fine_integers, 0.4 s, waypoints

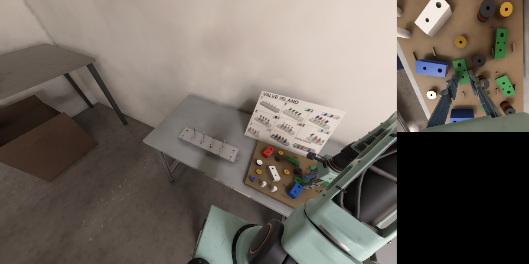R 422 -239 28, 1 0 -100, 100 -4 1, 31. Base. Head 24 50. Camera -9 165 694, 59 26 -77, 40 -92 0
42196,-23858,2794,22664,21667,81,3086,0,0,0,4130,8742

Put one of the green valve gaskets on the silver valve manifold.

42287,-21709,10281,21832,22492,2,2131,-14,-21,0,4139,8742
